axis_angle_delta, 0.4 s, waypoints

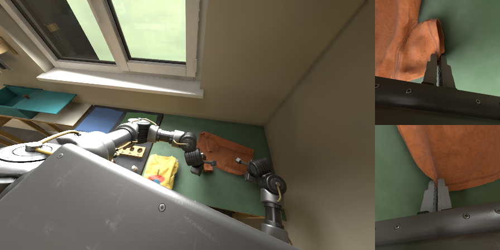R 445 -219 18, 14 -5 -99, 99 -2 14, 4. L 376 38 28, 14 -24 -96, -99 1 -14, 5. Base. Head 22 53. Camera 119 28 788, 56 23 -80, 37 -93 0

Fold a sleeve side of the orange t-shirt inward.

right position: 0.6 0.0 1.4; rotation: -0.08 -1.00 0.00 2.8; gripper: 0.5
left position: 2.0 0.0 3.7; rotation: -0.05 -1.00 0.02 3.6; gripper: 0.7
base: 0.0 0.0 0.0
head: -0.1 0.0
